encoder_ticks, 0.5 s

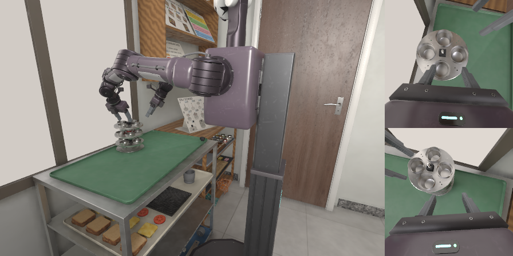R joints 101 47 -104 96 -55 -8 -65, 629 -176 214, 49 20 -85, 38 -92 0, 64. L joints 98 4 -118 41 -46 44 -116, 684 -25 205, 7 -52 -85, -99 -12 0, 64. Torso joints 754. Base. Camera -169 769 464, 45 -85 -27, -88 -47 1
3197,2587,865,3141,1427,1962,1313,64,3165,2089,711,2512,1526,2554,729,64,754,0,0,2048

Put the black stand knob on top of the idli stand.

3197,2588,864,3140,1428,1963,1312,64,3138,2309,930,2913,1412,2288,764,64,754,0,0,2048
